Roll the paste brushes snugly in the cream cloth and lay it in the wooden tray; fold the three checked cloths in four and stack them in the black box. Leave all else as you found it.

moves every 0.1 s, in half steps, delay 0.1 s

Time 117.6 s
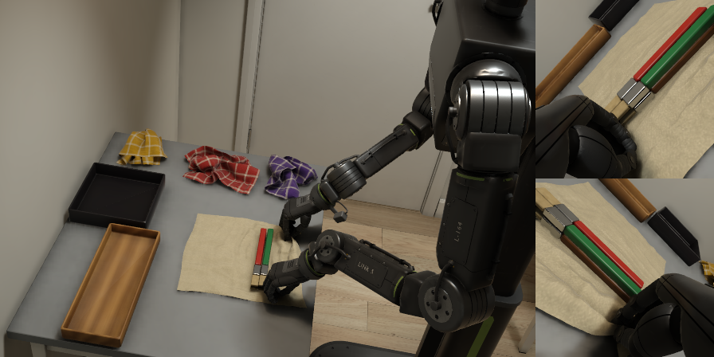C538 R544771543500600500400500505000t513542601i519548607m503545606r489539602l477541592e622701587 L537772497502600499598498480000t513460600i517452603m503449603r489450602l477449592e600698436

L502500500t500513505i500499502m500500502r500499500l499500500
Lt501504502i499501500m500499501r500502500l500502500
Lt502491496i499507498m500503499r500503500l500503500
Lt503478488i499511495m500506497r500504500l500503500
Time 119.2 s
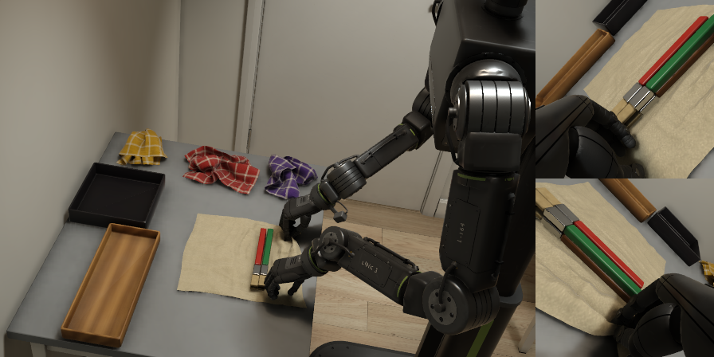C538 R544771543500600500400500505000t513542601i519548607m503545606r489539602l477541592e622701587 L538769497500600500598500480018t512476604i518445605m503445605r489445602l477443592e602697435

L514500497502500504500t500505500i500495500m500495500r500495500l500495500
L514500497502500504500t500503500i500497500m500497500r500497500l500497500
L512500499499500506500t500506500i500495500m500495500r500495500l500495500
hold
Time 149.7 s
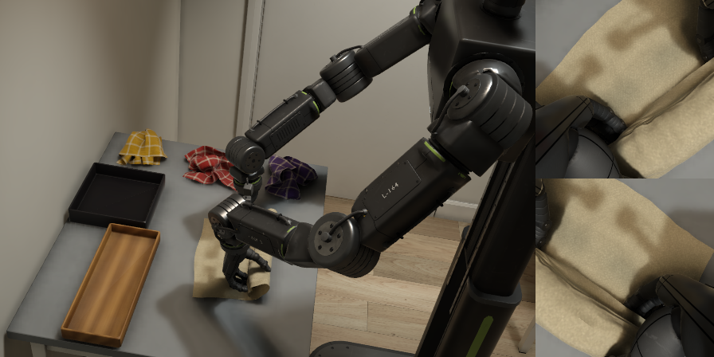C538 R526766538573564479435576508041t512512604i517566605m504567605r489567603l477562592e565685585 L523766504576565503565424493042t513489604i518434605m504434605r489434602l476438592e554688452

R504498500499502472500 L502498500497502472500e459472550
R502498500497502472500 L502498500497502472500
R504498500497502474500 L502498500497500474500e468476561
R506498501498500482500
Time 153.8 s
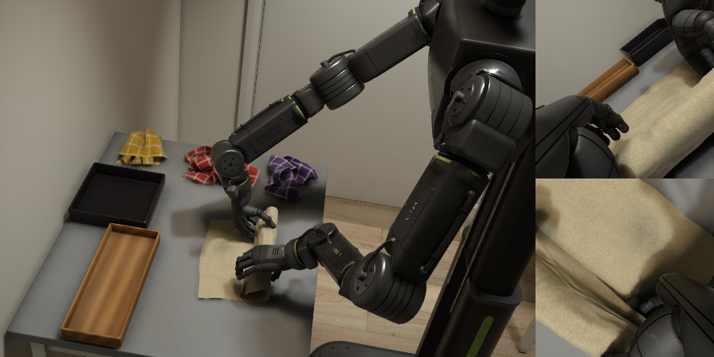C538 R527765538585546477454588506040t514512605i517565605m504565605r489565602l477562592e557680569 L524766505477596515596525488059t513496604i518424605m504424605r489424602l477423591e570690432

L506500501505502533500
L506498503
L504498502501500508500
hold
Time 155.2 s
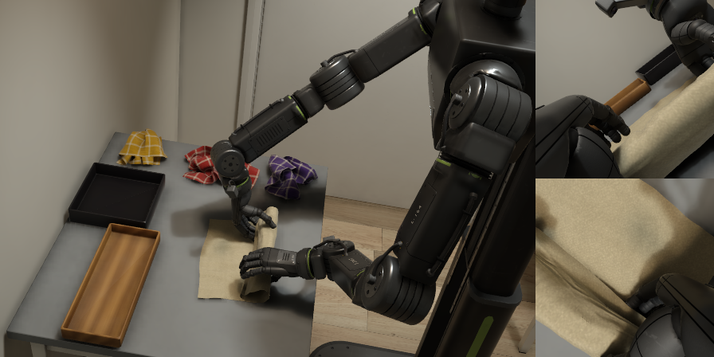C538 R527765538585546477454588506040t514512605i517565605m504565605r489565602l477562592e557680569 L524766505458589518589544488050t513492605i518430605m504429605r489429602l477428592e575693435

Lt500499500i500502500m500502500r500502500l500502500
L502500500i500501500m500501500r500505500l500504500
Lt500495500i500503500m500503500r500504500l500504500
Lt500498500r500501500l500501500
Lt500498500r500503500l500503500
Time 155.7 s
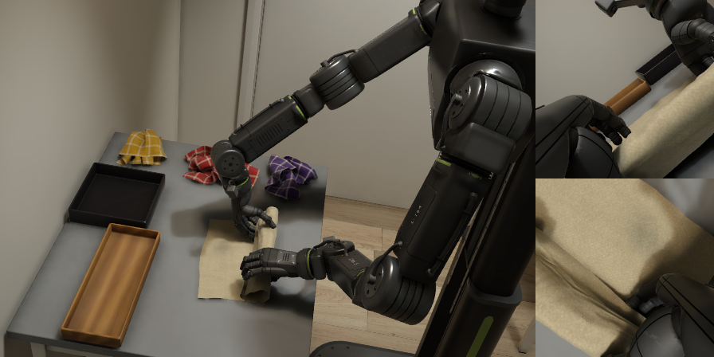C538 R527765538585546477454588506040t514512605i517565605m504565605r489565602l477562592e557680569 L524767505458589518589544489044t513489605i518432605m504431605r489435602l477433592e575693435

Lt500494499i500504499m500503499r500504500l500504500
Lt500497500i500503500m500505500r500502500l500501500
Lt500497500m500501500r500502500l500502500
Lt499500500m500501500r500499500l500499500
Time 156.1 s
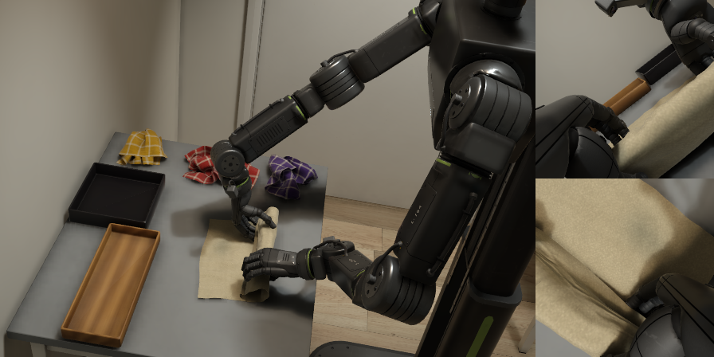C538 R527765538585546477454588506040t514512605i517565605m504565605r489565602l477562592e557680569 L524767505458589518589544489035t513484604i518437605m504436605r489438603l477436592e575693435

Lt500498500i500501500m500501500r500503500l500503500
Lt500493499i500504500m500503500l500503500
Lt500498500m500504500r500501500l500502500
Lt500497500i500502500m500501500r500503500l500503500
Lt501493499i500504500m500502500r500504500l500503500
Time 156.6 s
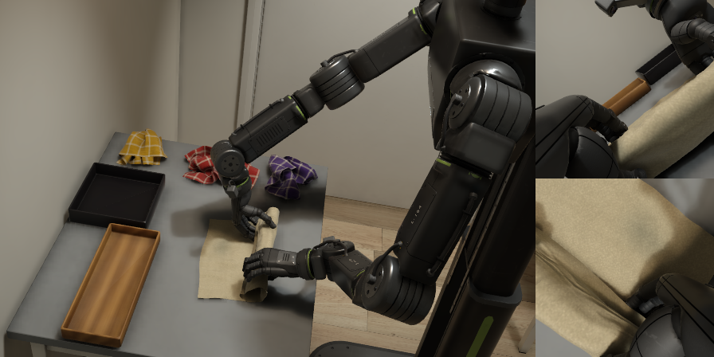C538 R527765538585546477454588506040t514512605i517565605m504565605r489565602l477562592e557680569 L524767505458589518589544489028t513480604i518440605m504439605r489440603l477439592e575693435

Lt501488497i500506498m500503499l500503500
Lm500504499r500503500l500503500
Lt501489498i500506499
hold
hold
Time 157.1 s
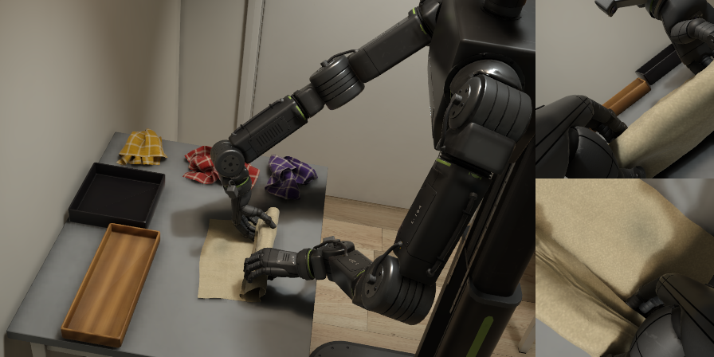C538 R527765538585546477454588506040t514512605i517565605m504565605r489565602l477562592e557680569 L524767505458589518589544488023t513478604i518442605m504441604r489442603l476443592e575693435

R504498500 Lt501488497i499507499m500502500r500504499l500502500
Lm500503500r500505499
L502500502
Li500507498
Li500507498r501505499l501501500
hold
Lt501486497
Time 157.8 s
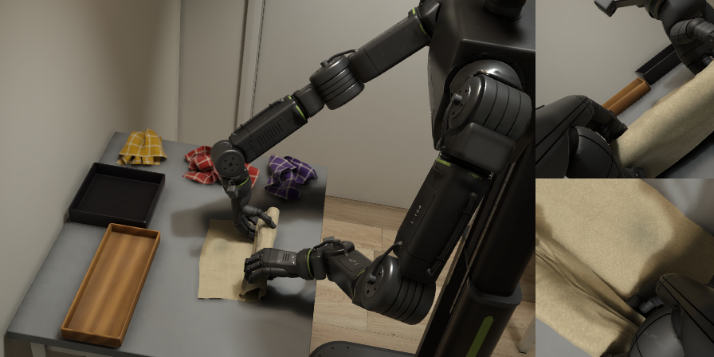C538 R527765538585546477454588506040t514513605i517566605m504565605r489565602l477562592e558680569 L524767505458589518589544488023t513479604i518443605m504443605r489444603l477446592e575693435

hold
hold
Lm500503499
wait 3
R502496500500500502500t499513498i500494499m500498500r500499500
R500492500500500504500t499507499i501497500m499500500r500501500l500503500
R498490502501500506500t499498500i501504500m500504500r500505500l500509500
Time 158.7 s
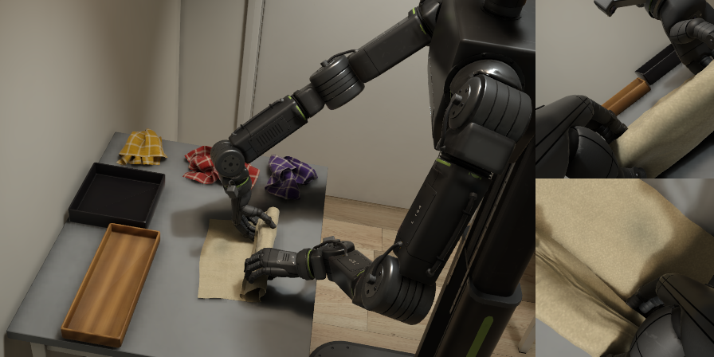C538 R527765538585547477453588507040t514513605i517566605m504566605r489565602l477562592e558680569 L524767505458589518589544488023t513479605i518443605m504443605r489444603l477446592e575693435

R498488500501500508500i501502500m500502500r500503500l500508500e501498534
R500490502501500508500t499492500i500507500m500507500r500507500l501508500e499494534 L502498502
R500490500499500510500t499496500i500502500m500502500r500502500l500503500e498494536
R500490502500500516500t499493500i500506500m500506500r500506500l500504499
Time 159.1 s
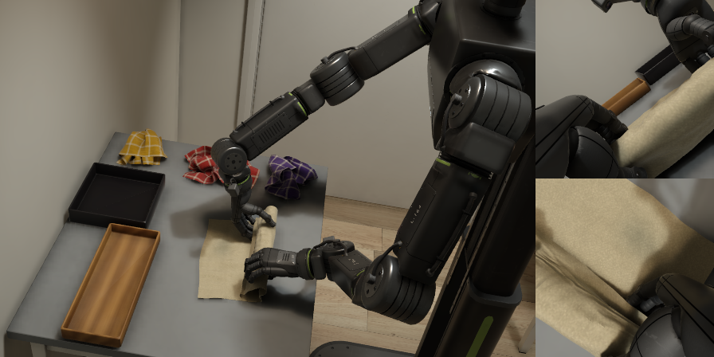C538 R526764538583550477450586507048t513510605i518570605m503570605r489570602l477572592e558681574 L524767505458589518589544488023t513479605i518443605m504443605r489445603l477446592e575694435

R502492502503500526500t500497500i500502500m500502500r500503500 Li500507498
R502492502505500533500t500495500i500505500m500505500r500506500l500504499
R504492500504500537500t500497500i500502500m500502500r500503500l500501500
R504490500502502536500t500495500i500504500m500505500r500505500l500504499 Li500507499
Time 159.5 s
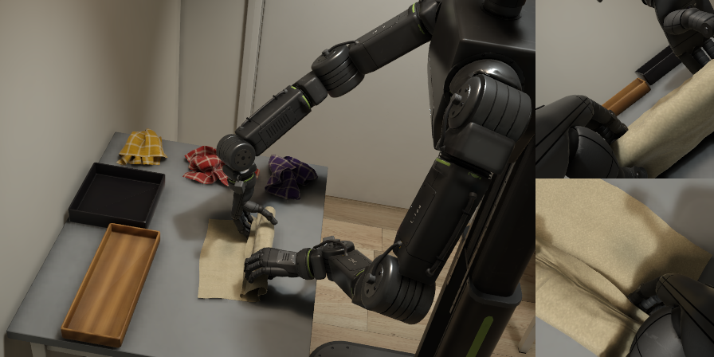C538 R525763538578558478442581508058t513504605i518575605m503575605r489575602l477576591e560681584 L524767505458589518589544488023t513479605i518443605m504443605r489445603l477446592e575693435

R506492501504502539500m500503500
R508496501504500541500l500503499
R510500499506500543500 Li500508498l500501500
R512504499506500545500
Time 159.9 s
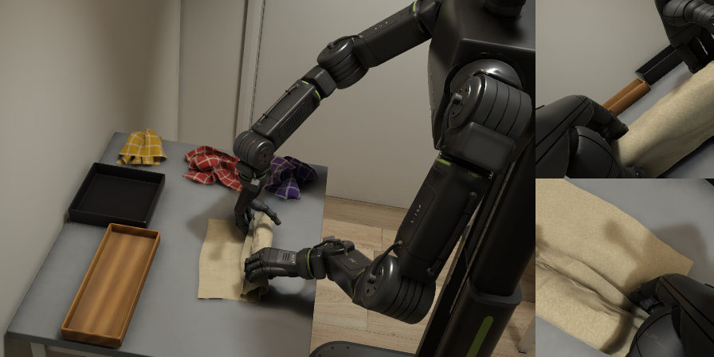C538 R525763538563575480425565511067t513499605i518579606m503579605r489580602l477579590e563681593 L524767505458589518589544488023t514479605i518443606m504443605r489445603l477446592e575693435

R514508497505500547500e531508533
R516510498505500547500e533512527 Lt500485496
R517510496505500547500e536516522
R516510498505500547500
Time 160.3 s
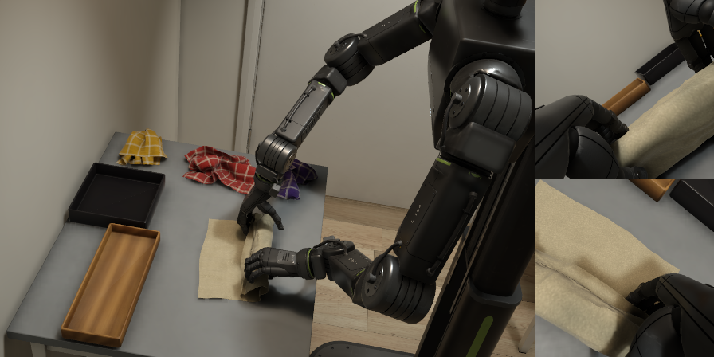C538 R526765538542589483411544512068t513499605i518579605m503579605r489580602l477580590e568682599 L524767505458589518589544488023t514479605i518443605m504444605r490445603l477447592e575693435

R514508497505500549500r500498500l500499500
R512504497505500549500t500505500i500498500m500498500r500494500l500495502
R510502499505500547500t500502500r500498500l500499500
R508500497505500547500t500503500r500496500l500497501
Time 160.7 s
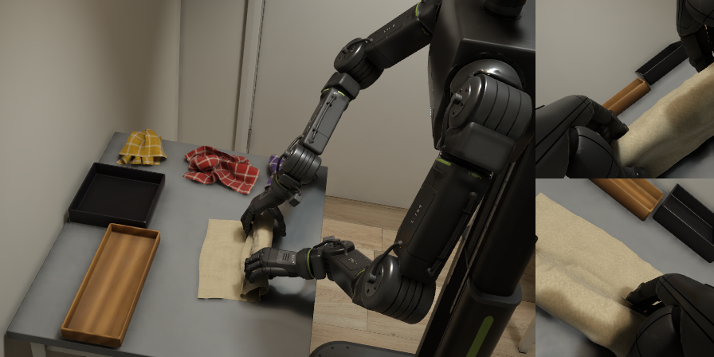C538 R527766538518597486403520513066t513500605i518579605m503579605r489578602l477579590e575686601 L524767505458589518589544488023t514479605i518443605m504444605r490445603l477447592e575693435

R508500499505500547500t500508500i500496500m500497500r500495500l500496501
R508500499505500547500t500502500i500499500m500499500r500498500l500500501e537522494
R508500499505500547500t500506500i500497500m500497500r500497500l500499500
R508500499506500545500t500497500i499500500m500499500r500503500l500505499
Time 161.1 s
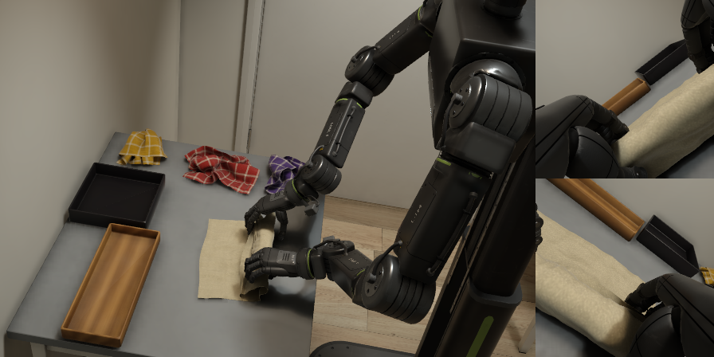C538 R528767538496599489401498514058t513505605i518576605m503576605r489574602l477573592e582690601 L524767505458589518589544488023t514479605i518443605m504444605r490445603l477447592e575693435

R508500499506498545500t500499500i500501500r500501500l500503499
R508502499507498547500t500497500i500499500r500502500l500501500
R508502499506500545500i500499500l500499500
R506500497505500533500l500501500
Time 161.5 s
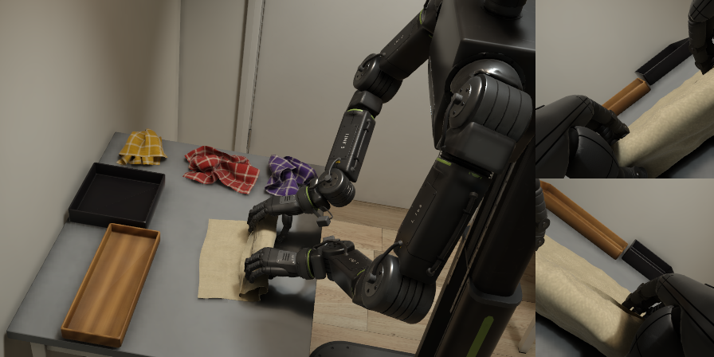C538 R528767538469595492405470513058t513505605i518575605m503575605r489575602l477576591e587693599 L524767505458589518589544488023t514479605i518443605m504444605r490445603l477447592e575693435

Rl500501500
R502498498
hold
R502500500500500502500
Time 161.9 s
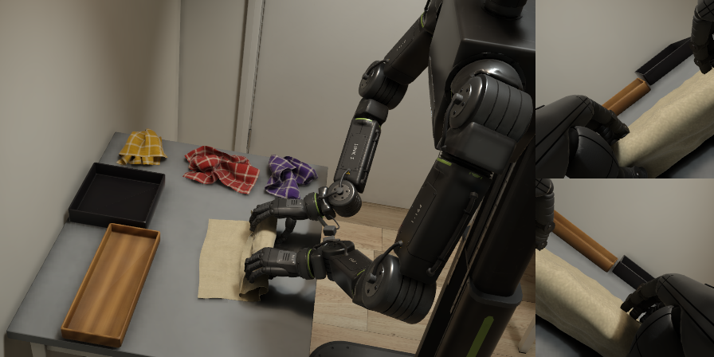C538 R528767537456590494410457512058t513504605i517575605m503575605r489575602l477576591e589695596 L524767505458589518589544488023t514479605i518443605m504444605r490445603l477447592e575693435

hold
hold
hold
R498500502499500494500t500498500i500502500m500501500r500502500l500502499
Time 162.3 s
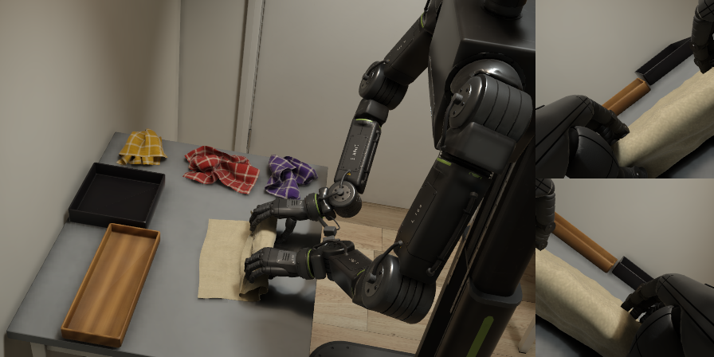C538 R528767537456589494411456512058t513504605i517575605m503575605r489575602l477577591e590695596 L524767506458589518589544488023t514479605i518443605m504444605r490445603l477447592e575693435

R494500501499500488500t500496500i500504500m500503500r500504500l500503499
R492502503498500484500
R492502501498500482500t500499500i500501500r500501500
R494504501498500482500e481490508
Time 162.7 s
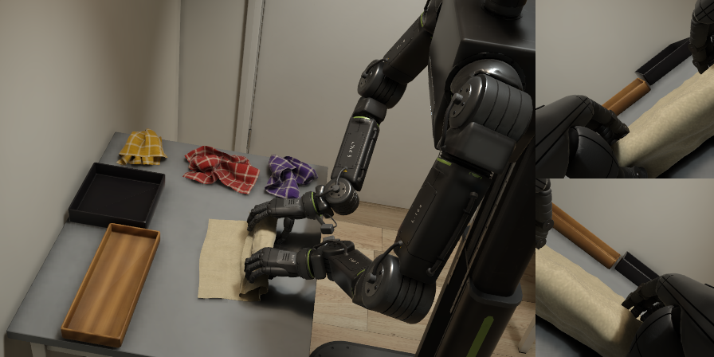C538 R527767538461592493408462512064t513501605i517578606m503578605r489579602l477580590e589695597 L524767505458589518589544488023t514479605i518443605m504444605r490445603l477447592e575693435

R496504500496500480500i500499500m500499500l500499500
R498504500496500480500t500503500i500498500m500498500r500494500l500495502
R500504500496500480500t500501500i500499500m500499500r500499500l500499500
R498504502498500480500t500502500i500499500m500499500r500496500l500496501
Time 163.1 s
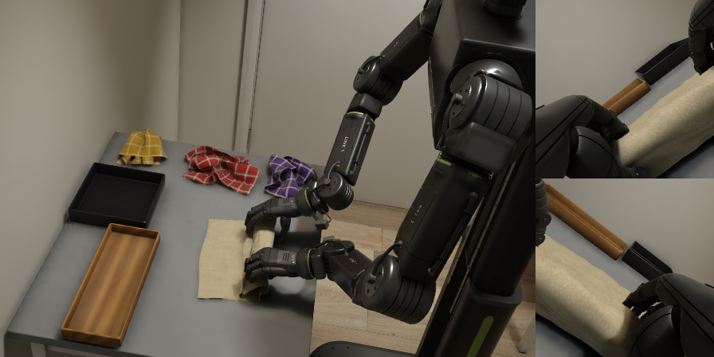C538 R526768538471595492405472513061t513502605i517577605m503577605r489575602l477577591e586693598 L524767506458589518589544488023t514479605i518443605m504444605r490445603l477447592e575694435

R500504502498500480500t500499500r500502500l500501500
hold
R500502500499500492500
hold
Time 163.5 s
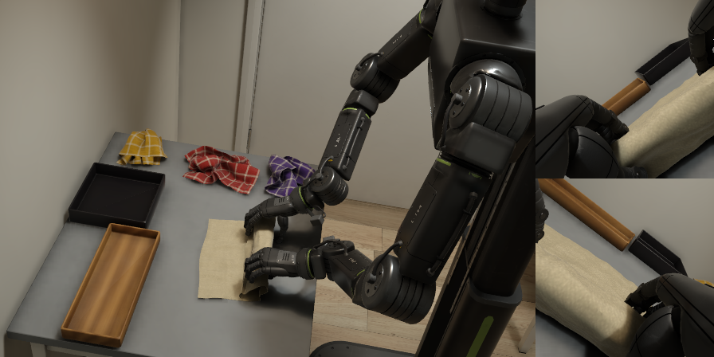C538 R526769538481598491403482513061t513502605i517576605m503576605r489576602l477576591e584692599 L524767505458589518589544488023t514479605i518443605m504444605r490445603l477447592e575694435

Rt500501500i500498500m500498500r500498500l500499500
R502498500i500499500m500499500r500494500l500496501
R504498500t500506500i500497500m500498500
Rt500502500i500499500r501500500l500503499
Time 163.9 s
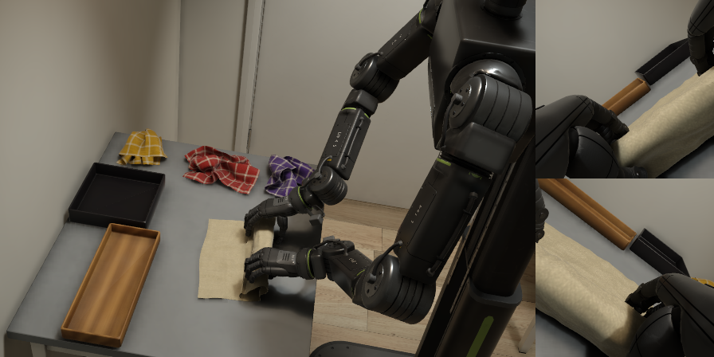C538 R526769538482598490402483513060t513503605i517575605m503575605r489573602l477572593e584692599 L524767505458589518589544488023t514479605i518443605m504444605r490445603l477447592e575694435

Rt500503500i500498500m500498500r500497500l500500499
Rt500499500i501500500m500499500r500502500l499503499
Rt500501500i500498500m500498500r500499500l499502499
Rt500502500i500499500m500499500r500497500l499500499
Rt500507500i500497500m500498500l499499499
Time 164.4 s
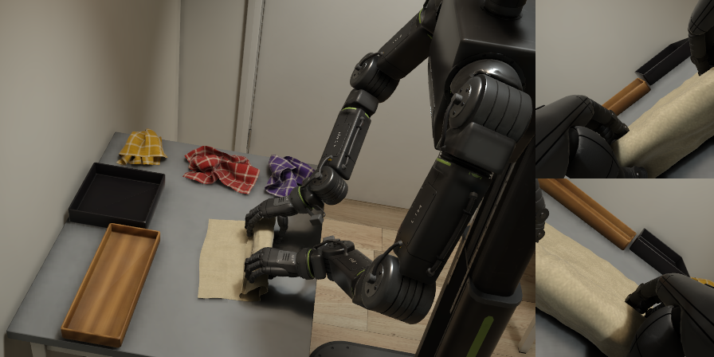C538 R527769538482598490402483513055t513505605i518573605m503573605r489572602l477570593e584692599 L524767506458589518589544488023t514479605i518443605m504444605r490445603l477447592e575694435

Rt500499500i500500499m500499500r500499500l499503499
Rt500503500i500497500m500498500r500496500l499500498
Rt500501500m500498500r500499500l500505498
R504500500m500499500r500496500l500499498
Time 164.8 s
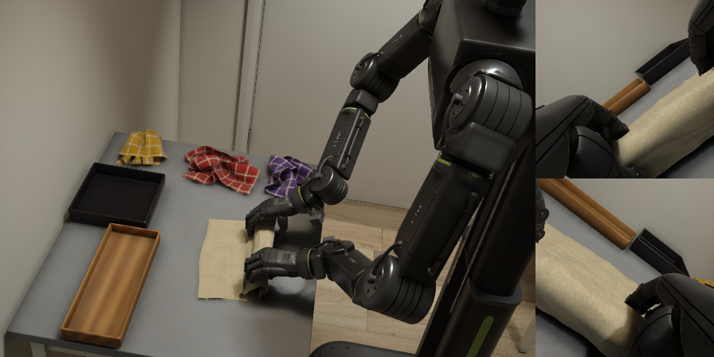C538 R527769538482598490402483513050t513508605i518571605m503571605r489569602l477569593e584692599 L524767506458589518589544488023t513479605i518443605m504444605r490445603l477447592e575694435

Rt500507499i500495500m500498500r500496500l500497499
Rt500501500i500499500m500499500r500498500l500498500
Rt500506500i500496500m500497500r500496500l500497500
Rt500502500m500495500r500498500l500499500
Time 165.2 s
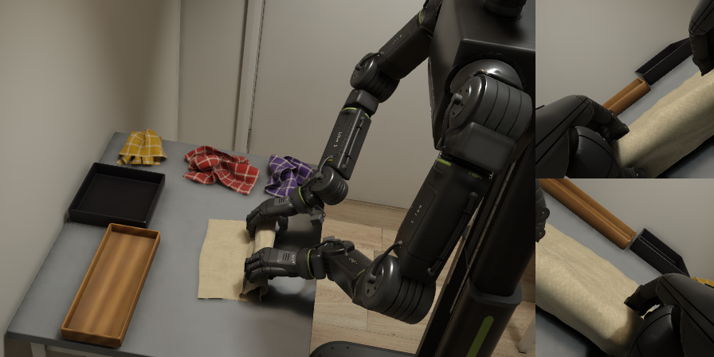C538 R527769538482598490402483513042t513513604i518567605m503569605r489566602l477567592e584692599 L524767506458589518589544488023t513479605i518443605m504443605r489445603l477447592e575694435

Rt500500499i500499500m500498500
R504498498t500504499i500497500m500498500r500496500l500496500
Rt500510498i500494499m500498499
Rt501512498i500493499m500497499r500496500
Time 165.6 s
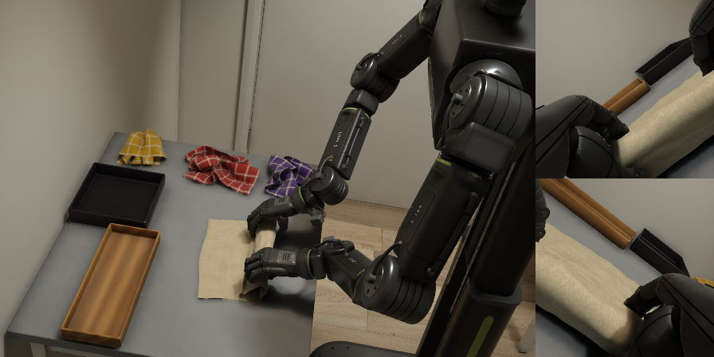C538 R527769538482598490402483513037t513515604i518565605m503566605r489564602l477565592e584692599 L524767506458589518589544488023t513479605i518443605m504443605r489444603l477447592e575694435

Rt501510498i500494499m500497499r500497500l500498500
Rt500506499m500497500r500497500l500497500
R504500500t500505499i500496499m500497500r500497500l500497500
Ri500496499m500497500r500497500l500497500
